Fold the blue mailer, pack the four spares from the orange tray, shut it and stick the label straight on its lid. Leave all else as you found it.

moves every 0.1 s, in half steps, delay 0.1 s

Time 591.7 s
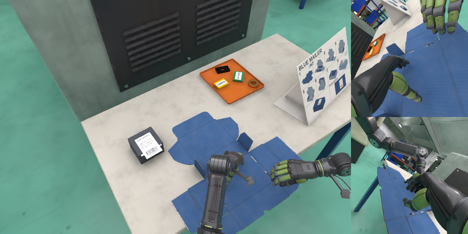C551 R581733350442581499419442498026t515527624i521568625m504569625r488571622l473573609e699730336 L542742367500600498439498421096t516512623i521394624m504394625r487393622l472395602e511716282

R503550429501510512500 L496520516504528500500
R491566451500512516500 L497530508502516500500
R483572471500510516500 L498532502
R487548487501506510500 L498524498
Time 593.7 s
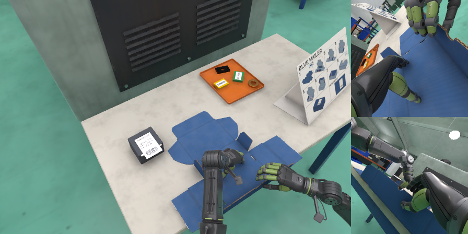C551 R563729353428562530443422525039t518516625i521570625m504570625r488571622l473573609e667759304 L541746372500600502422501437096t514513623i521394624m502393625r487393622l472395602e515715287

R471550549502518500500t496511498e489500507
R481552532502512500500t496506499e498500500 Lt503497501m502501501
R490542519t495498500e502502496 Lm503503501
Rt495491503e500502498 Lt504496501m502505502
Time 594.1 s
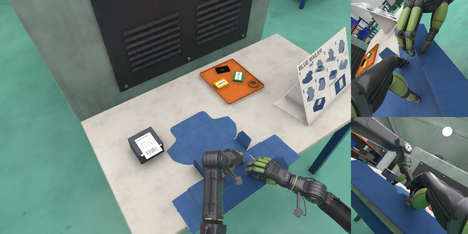C551 R558735362432561540447421531020t517535622i521570625m504570625r488571622l473573609e663759305 L541746372500600502422501437096t513512622i521394624m503388624r487393622l472395602e515715287

Rt495485504 Lt505495501m503506502
R495510509498498496500t494482505 Lt505495501m503507502
R500486498497492494500t494478505 Lt505496501m503508502
R512464483495486490500t494476505 Lt505496501m502510502
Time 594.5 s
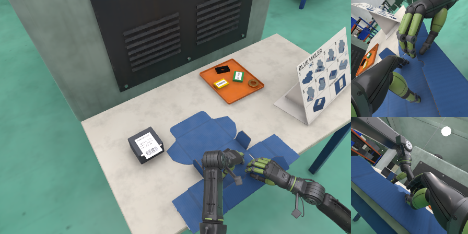C551 R558737363432561541448421532017t516538621i521570625m504570625r488571622l473573609e663759305 L541746372500600502422501437096t513512622i521394624m504388625r487393622l472395602e515715287

R533462471495478488500t495477503 Lt505496501m502511502
R549470463494474484500t498485501 Lm501512502
R553486463494474482500t500492500 Lm501513502
R551498465492474481500t501499500 Lt501495502i500503501m499508501
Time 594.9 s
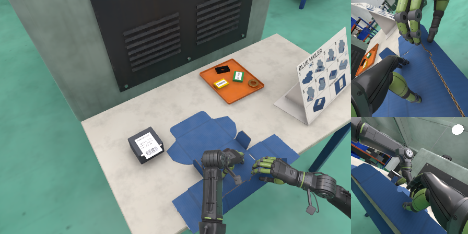C551 R564730357433568529438427526041t511514625i521570625m504570625r488571622l473573609e672755317 L541747373500600502422501438096t515513622i521394624m505389624r487393622l472395602e515715287

R551506467492472479500t502505499 Lt500488503i500507502m499509501
R545508472494474480500t503510499 Lt500480504i499510503m499510502
R526506481497484488500t503510499 Lt501478505i499509503
Lt501483504i500506502m500509502
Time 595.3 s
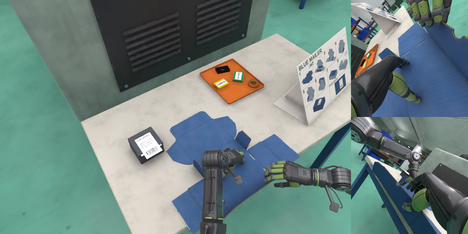C551 R574730351438577515425436518041t512514625i521570625m504570625r488571622l473573609e688744329 L542747373500600502422501438096t514514622i521397625m504390624r487393622l472395602e515715287

Lt501488504i500502501m501507502
Lt501493502i500498499m501505501
R505500506500498496500t501495500i500507500m500507500r500507500l500506500e504494504 Lt501496501i500497499
R533498527496494484500e531458531 Lt501498501i500496499m500504501
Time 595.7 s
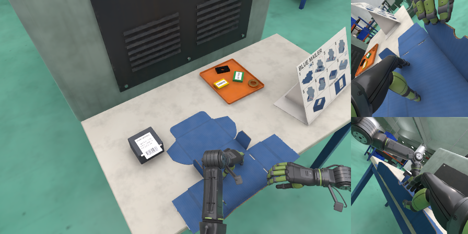C551 R576731349440579512423438515033t514522624i521570625m504570625r488571622l473573609e690742330 L542746372500600502422501438096t514510624i521400626m504391624r487393622l472395602e515715287

R557500549495492472500r500505500 Lt501499501
R562516556495492466500t500498500 Lm500503501
R547532554495494466500 Lt501499500i501497499
R524550546495496470500
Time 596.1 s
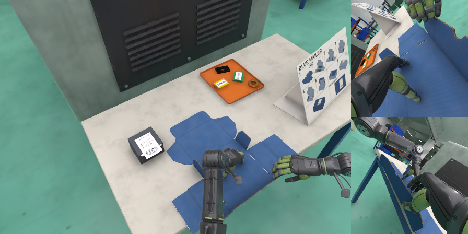C551 R586733357453588507413453513044t515518624i521577625m504577625r488577622l473579609e698730338 L542746372500600502422501438096t514511623i520397625m504392624r487393622l472395602e515715287

R502552542498496474500 Lt501500500
R479524552498492482500
R460490560499486488500
R443478552501478490500
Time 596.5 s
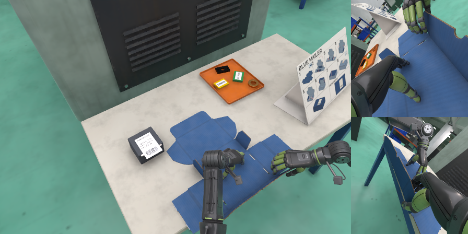C551 R589742367470595503405470510045t515517624i521577625m504577625r488577622l473579609e694726344 L542747372500600502422502438096t514511623i521397625m503392624r487393622l472395602e515715287

R433478533501472492500t499500500 Li500498499
R430482507502468496500t498501500
R434488484502466498500
R438496464502464500500t498503500
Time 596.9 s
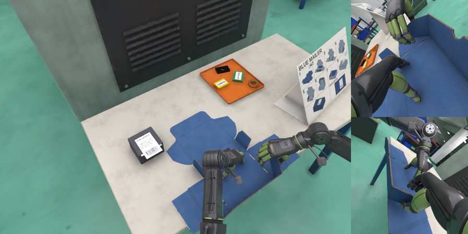C551 R576738374476597497403476491047t516515625i521577625m504577625r488577622l473579609e675725355 L542747373501600502422502438096t514511623i521398625m504392624r487393622l472395602e515715287

R445502447500466500500
R459508432500472500500
R473510430500478500500t501503499
R488508455
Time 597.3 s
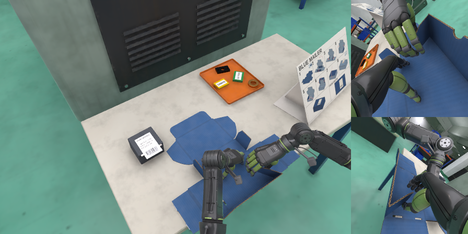C551 R565738364478597492409476467046t513516625i521577625m504577625r488577622l473579609e662725357 L542747373501600502422502438096t514512623i521398625m504392624r487393622l472395602e515715287

hold
hold
R503494506498500502500t502501500
R511474529499504506500t502501501
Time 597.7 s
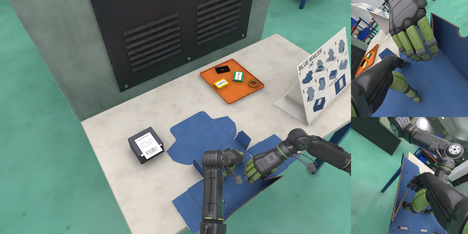C551 R564739358478597491410476463044t514518624i521577625m504577625r488577622l473579609e660727356 L542747373501600502422502438096t514512623i521398625m504392624r487393622l472395602e515715287

R525454550497510510500t502500501
R541442550494514517500
R554442541492518523500t500499500
R562456538492522525500
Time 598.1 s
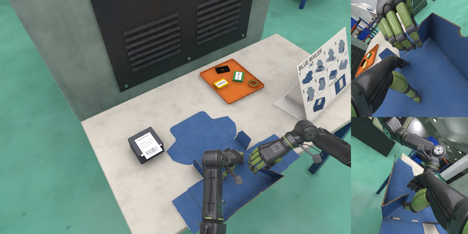C551 R568731366470595490410468469044t516518625i521577625m504577625r488577622l473579609e666725357 L542747373501600502422502438096t514512623i521398625m504392624r487393622l472395602e515715287

R568476540494524525500
R579498533495520527500
R593514523495516527500
R600528515496512524500
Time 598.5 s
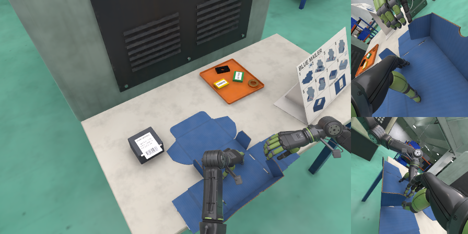C551 R583725375451587492415450485045t515517624i521577625m504577625r488577622l473579609e683727350 L542747373501600502422502438096t514512623i521398625m504392624r487393622l472395602e515715287

R599538511496510522500
R593552509496508522500
R581568508498508522500
R559588506498506520500
